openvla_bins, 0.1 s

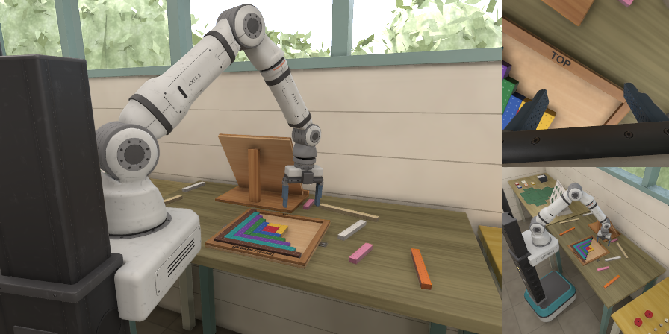R 163 115 1077, -3 97 26, 98 -2 20, 98. Base. Camera 440, -2 -97 -24

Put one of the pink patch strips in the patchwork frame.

133 126 137 129 114 125 227 128 128 128
